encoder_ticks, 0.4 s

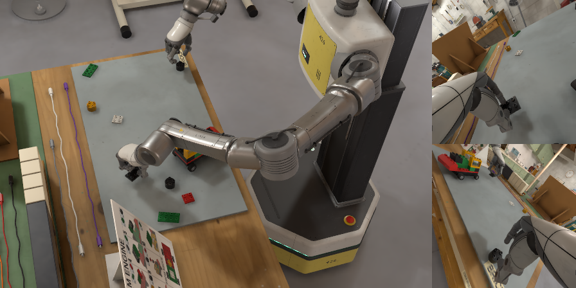R joints 39 93 -63 140 46 -39 46, 492 -308 56, 0 0 -100, 85 52 0, 22, tips 15 24 122, 17 77 123, 7 47 80, -11 44 72. L joints 81 51 -88 86 99 -36 -8, 753 149 48, 0 0 -100, -58 82 0, 6, tips 17 -34 122, 18 -65 124, 7 -47 73, -11 -43 65. Torso joints 601. Base. Camera 900 1288 1518, -22 -61 -76, -96 29 4
2491,3103,1336,3639,2572,1601,2572,22,15,24,122,17,77,123,7,47,80,-11,44,72,2970,2628,1051,3023,3169,1633,1961,6,17,-34,122,18,-65,124,7,-47,73,-11,-43,65,601,0,0,2048

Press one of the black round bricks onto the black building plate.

2490,3102,1336,3639,2570,1601,2573,22,15,24,122,17,78,123,7,47,80,-11,44,71,3047,2713,1075,3159,3195,1571,2000,0,18,-42,119,19,-58,121,7,-48,68,-11,-45,61,602,0,0,2048
